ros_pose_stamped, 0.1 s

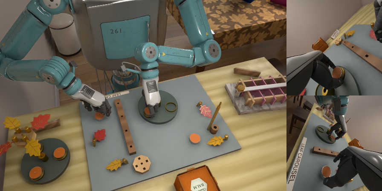R 399 -180 60, 0 0 -100, 58 81 0, 39, tips 15 10 125, 15 84 125, 6 44 75. L 443 7 46, 2 -2 -100, -100 -1 -2, 20, tips 15 -22 124, 15 -69 125, 6 -45 63. Base. Camera 874 -144 715, -60 17 -78, 29 96 -1
right_pose: {position: {x: 0.3991, y: -0.1800, z: 0.0598}, orientation: {x: -0.305, y: -0.952, z: 0.000, w: 0.000}}
right_gripper: {position: 0.0389}
right_thumb: {thumb_x: 0.0153, thumb_y: 0.0098, thumb_z: 0.1245}
right_index: {index_x: 0.0152, index_y: 0.0838, index_z: 0.1253}
right_middle: {middle_x: 0.0062, middle_y: 0.0436, middle_z: 0.0748}
left_pose: {position: {x: 0.4433, y: 0.0073, z: 0.0464}, orientation: {x: -0.712, y: 0.702, z: -0.012, w: 0.000}}
left_gripper: {position: 0.0202}
left_thumb: {thumb_x: 0.0150, thumb_y: -0.0216, thumb_z: 0.1240}
left_index: {index_x: 0.0151, index_y: -0.0689, index_z: 0.1252}
left_middle: {middle_x: 0.0063, middle_y: -0.0446, middle_z: 0.0629}
base: {forward: 0.0000, left: 0.0000, turn_left: 0.000}

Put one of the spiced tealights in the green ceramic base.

right_pose: {position: {x: 0.3994, y: -0.1800, z: 0.0596}, orientation: {x: -0.305, y: -0.952, z: 0.000, w: 0.000}}
right_thumb: {thumb_x: 0.0154, thumb_y: 0.0097, thumb_z: 0.1245}
right_index: {index_x: 0.0152, index_y: 0.0839, index_z: 0.1252}
right_middle: {middle_x: 0.0062, middle_y: 0.0428, middle_z: 0.0742}
left_pose: {position: {x: 0.4433, y: 0.0073, z: 0.0444}, orientation: {x: -0.712, y: 0.702, z: -0.012, w: 0.000}}
left_gripper: {position: 0.0049}
left_thumb: {thumb_x: 0.0159, thumb_y: -0.0323, thumb_z: 0.1221}
left_index: {index_x: 0.0163, index_y: -0.0597, index_z: 0.1231}
left_middle: {middle_x: 0.0063, middle_y: -0.0447, middle_z: 0.0629}
base: {forward: 0.0000, left: -0.0002, turn_left: 0.000}
